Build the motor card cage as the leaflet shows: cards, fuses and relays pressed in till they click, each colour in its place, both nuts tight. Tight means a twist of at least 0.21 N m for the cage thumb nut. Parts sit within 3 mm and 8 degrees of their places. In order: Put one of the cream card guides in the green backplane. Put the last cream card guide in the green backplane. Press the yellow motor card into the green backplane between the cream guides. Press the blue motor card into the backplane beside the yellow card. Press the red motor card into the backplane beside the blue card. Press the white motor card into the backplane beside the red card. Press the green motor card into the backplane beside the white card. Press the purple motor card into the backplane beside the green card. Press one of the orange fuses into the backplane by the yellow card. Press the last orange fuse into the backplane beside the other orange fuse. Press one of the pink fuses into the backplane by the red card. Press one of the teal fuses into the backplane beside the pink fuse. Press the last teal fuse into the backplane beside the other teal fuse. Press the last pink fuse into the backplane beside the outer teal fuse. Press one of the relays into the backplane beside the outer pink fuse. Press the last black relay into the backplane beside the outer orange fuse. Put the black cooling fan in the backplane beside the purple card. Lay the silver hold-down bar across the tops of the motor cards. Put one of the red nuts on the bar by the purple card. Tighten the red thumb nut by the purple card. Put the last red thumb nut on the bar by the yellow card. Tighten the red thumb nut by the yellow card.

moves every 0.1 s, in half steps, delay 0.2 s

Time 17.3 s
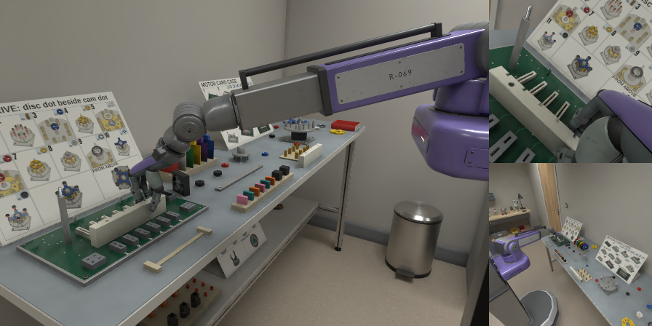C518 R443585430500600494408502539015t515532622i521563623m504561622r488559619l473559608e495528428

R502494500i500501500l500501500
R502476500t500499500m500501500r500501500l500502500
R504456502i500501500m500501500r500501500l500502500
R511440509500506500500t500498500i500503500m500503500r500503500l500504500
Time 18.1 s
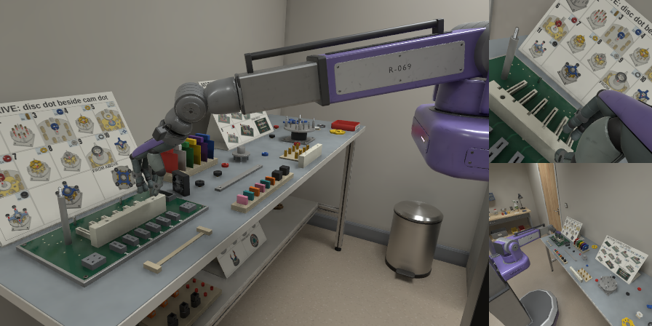C518 R446574432500600494410502544024t515528622i521568623m504566623r487564619l473564608e497518428

R586498588502564498500r500505500l500506499
R589500592502566498500
R591502594502568498500
R591502594502568496500
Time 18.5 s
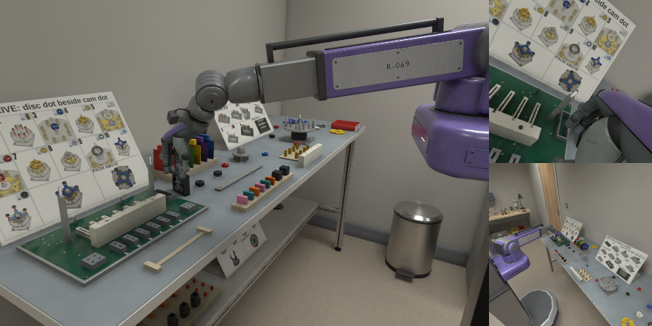C518 R460570448497600495433502575042t515519622i521576623m504576623r487576619l473578607e508515433

R589502594502566496500
R589502594502566496500
R589502592501568496500
R589502594500568498500
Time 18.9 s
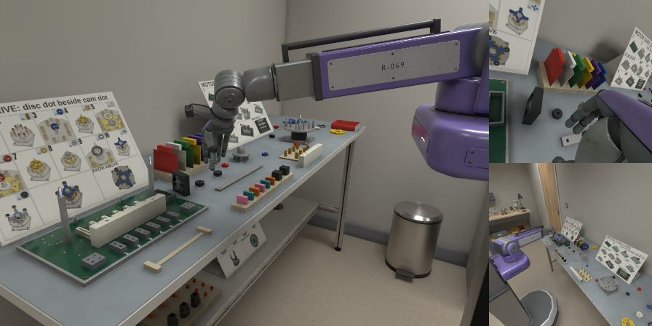C518 R482570471496600497484502599042t515519622i521576623m504576623r487576619l473578607e518515445

R589502594502568496500
R589502592501568496500
R591502594501568496500
R591502594501568496500
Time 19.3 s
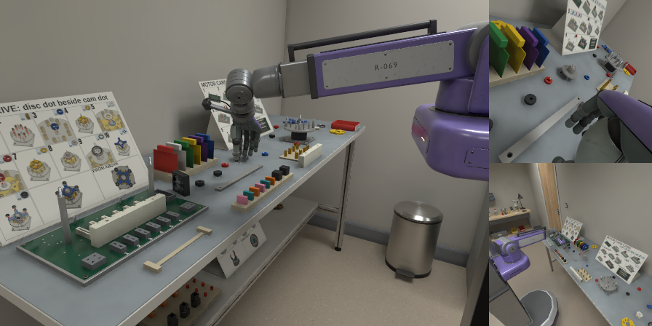C518 R501570491496600499534502594042t515519622i521576623m504576623r487576619l473578607e522515461

R589502594501568496500
R587502594501566496500
R589502594501566496500
R591502594500568498500
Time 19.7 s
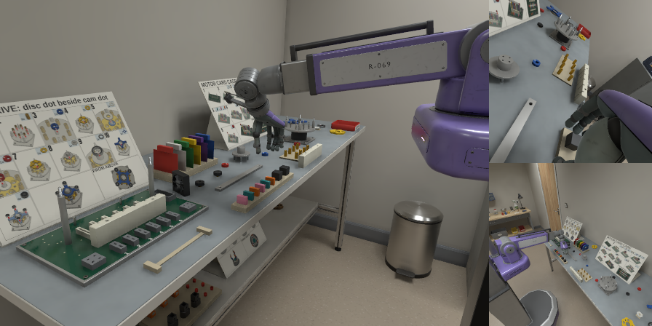C518 R521571511497600500575502566042t515519622i521576623m504576623r487576619l473578607e527516483

R587502592500566498500
R587502594499566496500
R587502594498566498500
R587502592500566498500
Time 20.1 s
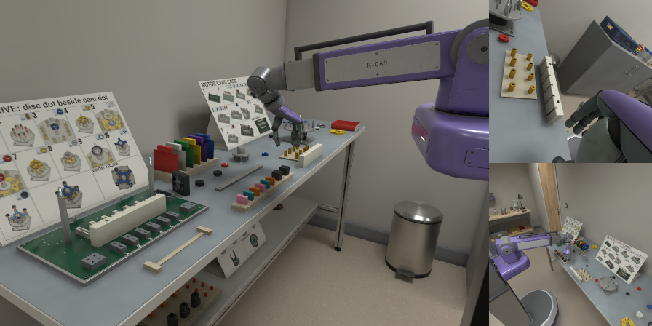C518 R538571528498600501596502527042t515519622i521576623m504576623r487576619l473578607e533516502

R586504588500564498500
R569514573498552498500
R551524555500538498500
R530532532500522498500
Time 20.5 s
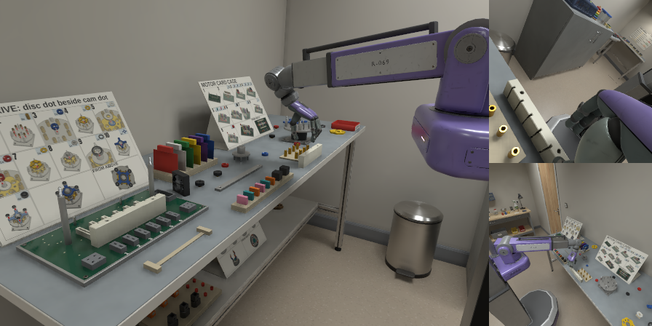C518 R556572548499600500597501478042t515519622i521576623m504576623r487576619l473578607e545517531

R513534512500510498500
R504522502
R502506500
hold
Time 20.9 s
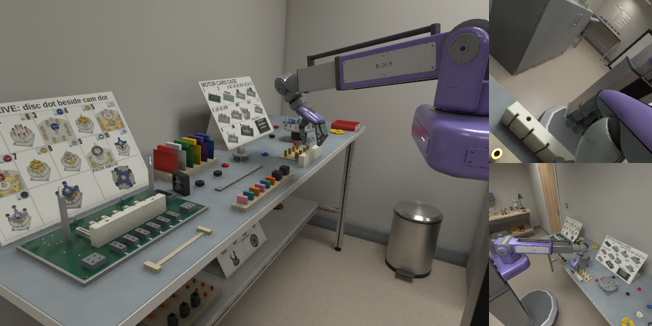C518 R564579556500600500591500459042t515519622i521576623m504576623r487576619l473578607e551524544

hold
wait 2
R498500498
hold
R500500498
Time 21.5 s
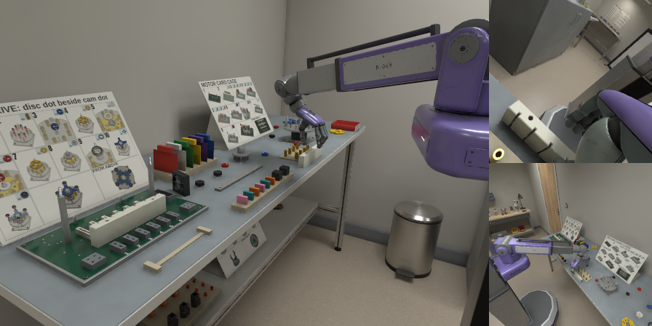C518 R564579556500600500591500459042t515519622i521576623m504576623r487576619l473578607e551524544

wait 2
R498514498t500503500i500499500m500499500r500498500l500499500
R495528495t500506500i500496500m500495500r500495500l500495501
R495530495
R498526498t500505500i500497500m500495500r500495500l500494500
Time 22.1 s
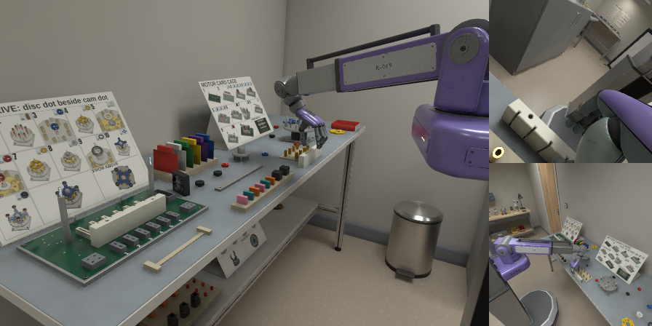C518 R563582556500600500591500459040t515520622i521576623m504575623r487575619l473578607e550527543

R500520500t500504500i500497500m500495500r500495500l500495500
R500512500t500504500m500495500r500495500l500496500
R500506500t500504500i500497500m500495500r500495500l500494500
Rt500504500i500497500m500495500r500495500
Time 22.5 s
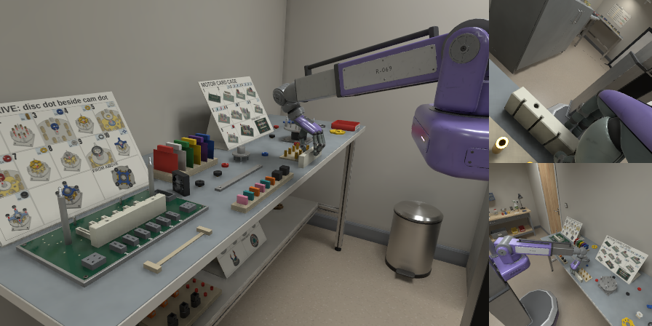C518 R563587555500600500591500459030t515526622i521572623m504569623r487569619l473571608e549530543

R502498500t500504500m500495500r500495500l500495500
Rt500504500i500497500m500495500r500495500l500496500
Rt500504500m500497500r500495500l500496500
Rt500499500i500497501m500501500r500495500l500496500
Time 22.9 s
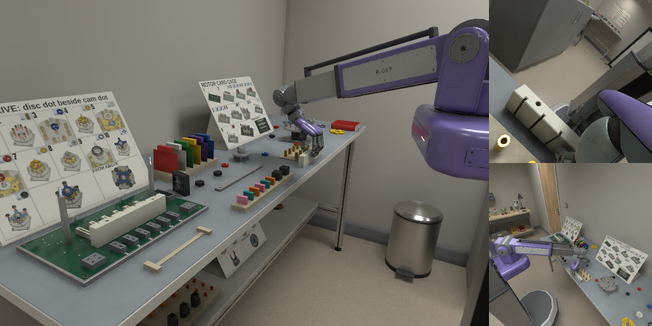C518 R563588555500600500591500459020t515530622i521568623m504563623r487563619l473565608e550531543

Ri500497500r500499500l500496500
Rt500500499i500496499l500496500
Ri500495499r500501500l500495499
Rt500504499i500499500m500498499r500499500l500502500
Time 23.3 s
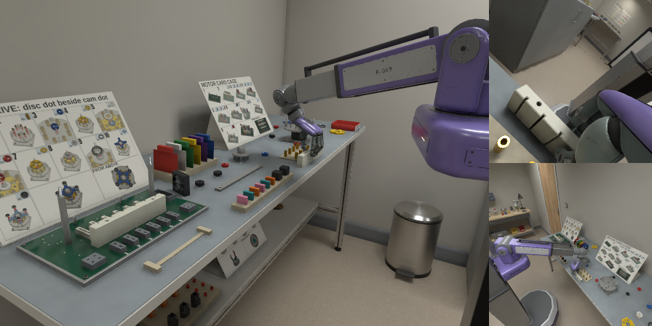C518 R563588555500600500591500459019t515530623i521565623m504563623r487559620l472560608e550531543

Rt501510498i500498500m500497499
R500494498t501514496i500496499m500496499r500498499
R500476498t501513496i500494499r500497499l500501500
R498454498i500492498m500496499l500499500
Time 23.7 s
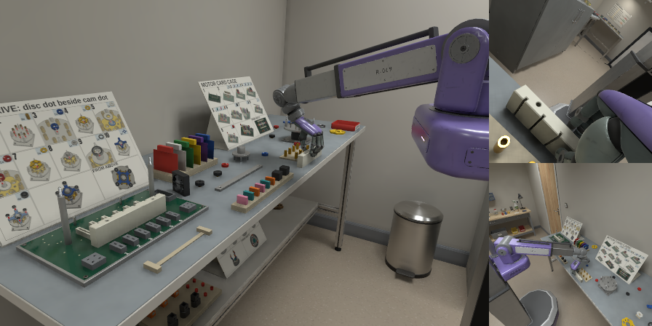C518 R563588555500600500591500459017t515531622i521564623m504562623r487559620l472559608e550531543

R489438489500492500500r501497499
R473432476500482500500t500512496
R447444455500468500500
R423458438500454500500
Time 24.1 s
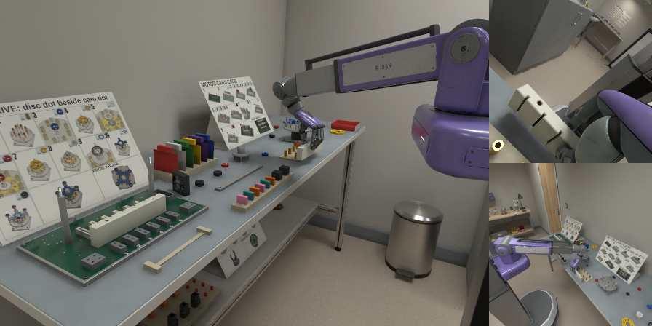C518 R562579554500600500592500461016t516532622i521564623m504562623r487559620l472559608e549524542

R411470426500446500500
R405476421500442500500
R402480417500440500500
R400480417500438502500
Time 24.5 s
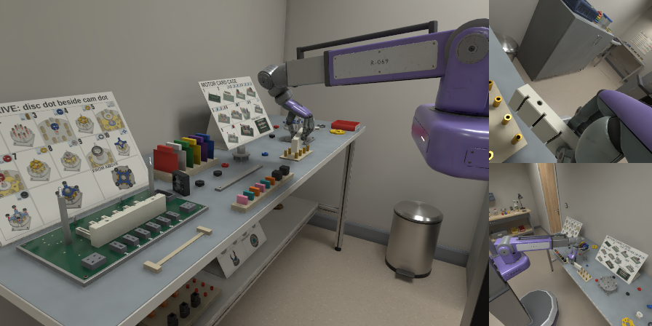C518 R544569540500600500600500498016t516532622i521564623m504561623r488559619l472559608e532514517

R400478417500438502500
R400478419500440502500
R400478419500440502500
R402480419498438502500
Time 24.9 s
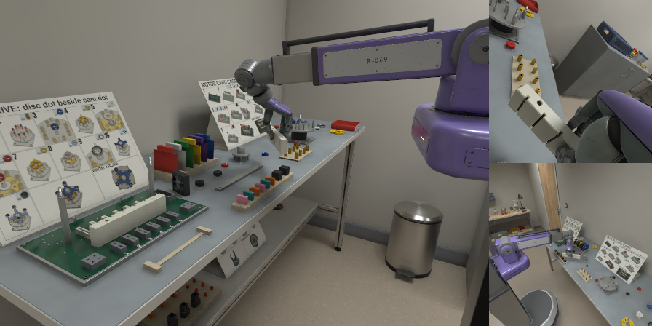C518 R522564522501600501590499543016t516532622i521564623m504561623r488559619l472559608e518511491

R404480419498440502500
R400478419500440502500
R400478419500438502500
R401478421500438502500
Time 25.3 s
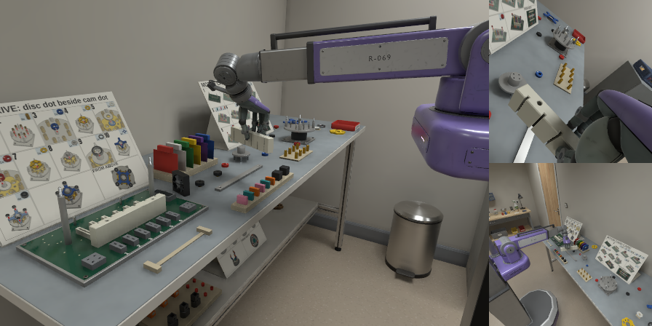C518 R500560504501600500562499578016t516532622i521564623m504561623r488558619l472559608e508507470

R402478419498438502500
R403478421498440502500
R399478420500438502500
R401478421500440502500
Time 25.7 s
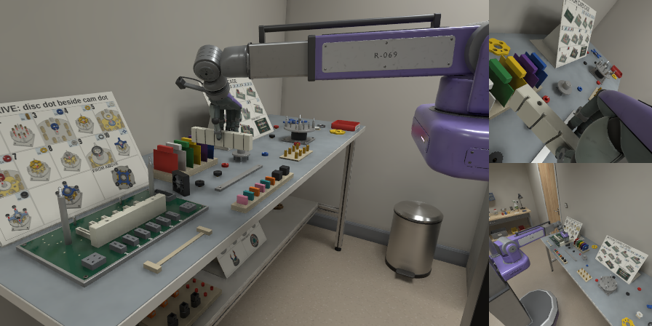C518 R481556488501600501526499597016t516532622i521564623m504561623r488558619l472559608e501504456

R401478421498440504500t499512496m500496498r500498499
R401478421498438504500
R403478423498438502500
R403478423498440502500
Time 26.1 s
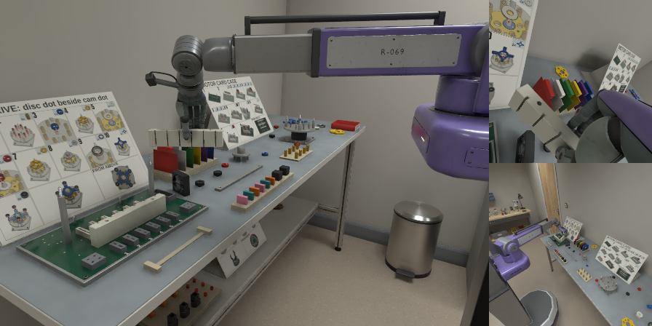C518 R458552470501600501480499598016t516532622i521564623m504561623r488558619l472559608e492501442

R401478423498440504500
R401482423498440504500
R410500428498444502500
R421518439500452502500
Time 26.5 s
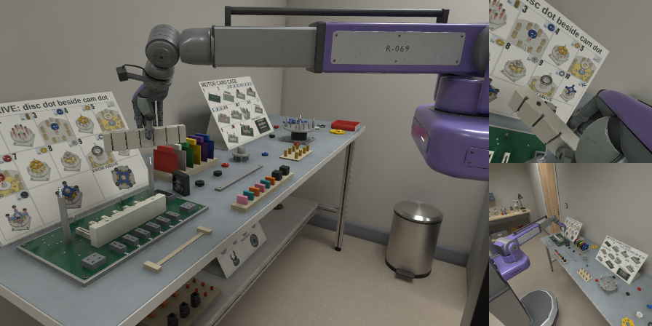C518 R434547450501600501434500575015t515532622i521564623m504561622r488559619l472559608e478496432

R456516468498472504500
R485504490498490504500
Rr500499500
hold
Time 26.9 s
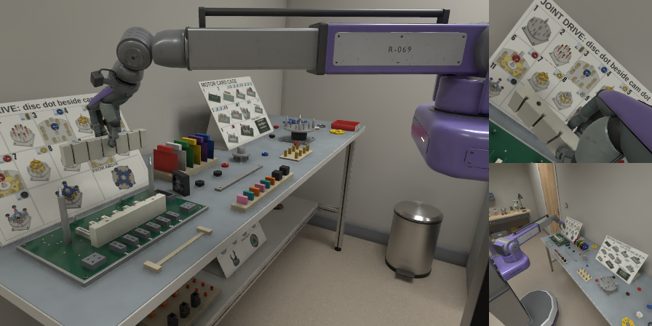C518 R420550439501600501416500554016t515532622i521564623m504561622r488559619l472559608e471499429

hold
hold
R503496504
hold
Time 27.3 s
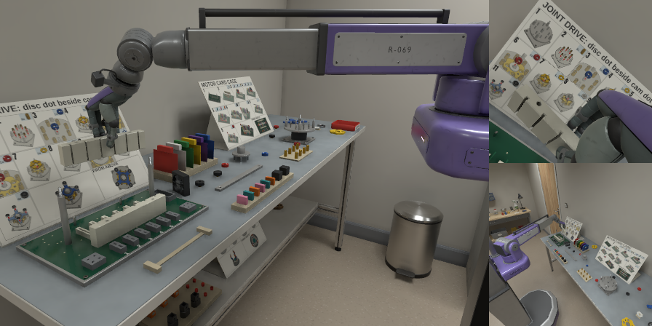C518 R420550439500600501415499553016t515532622i521564623m504561622r487559620l472559608e471499429

R503496504
hold
hold
hold
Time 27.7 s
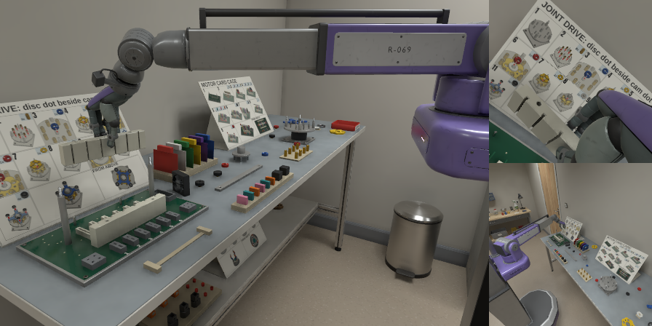C518 R420550440500600500415499553016t515532622i521564623m504561622r487559620l472559608e471499429

R482540484500488500500
R466584469500476500500
R469604474498480500500
R483598488498488500500
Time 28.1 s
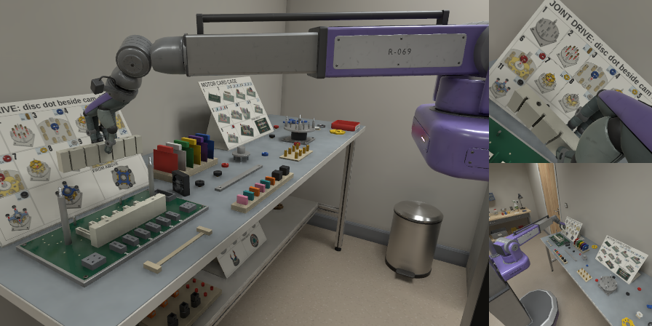C518 R417556438500600500412500548016t515532622i521564623m504561622r487559620l472559608e470502429

R495576495
R502552500
R504526501
hold
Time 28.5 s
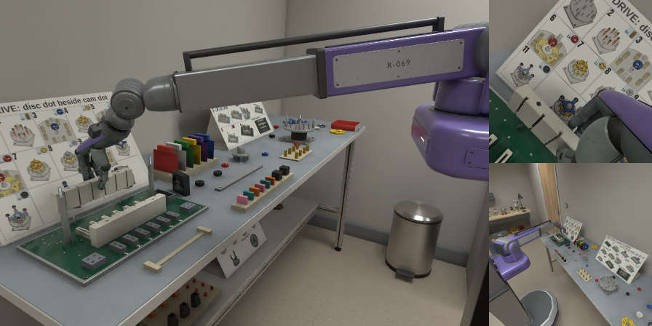C518 R414575435501600500409501541016t515532622i521564623m504561622r487559620l472559608e465519428

R502498500
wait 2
R502498502500496500500
R503500504500492500500
R504502502500492500500
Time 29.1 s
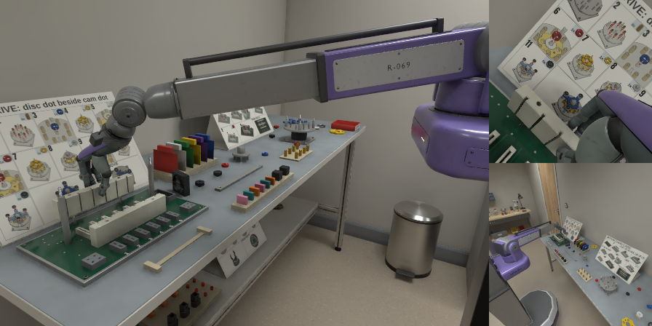C518 R414578435500600500409500541016t515532622i521564623m504561622r487559620l472559608e466523428

R502504500
R502506502m501495498r500497499
R502508502
R502508500
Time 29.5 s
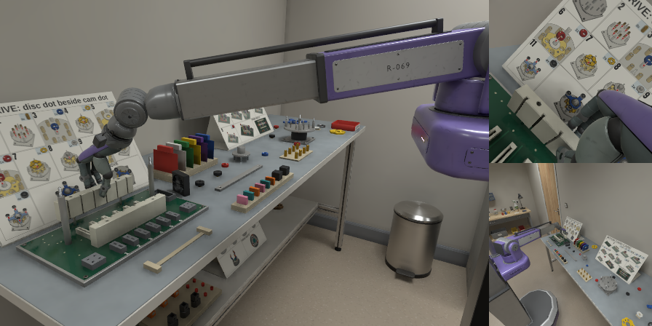C518 R414579435501600500407501537016t515532622i521564623m504561622r487559620l472559608e466524429

R502508500
R504508502
R504508502
R502508500
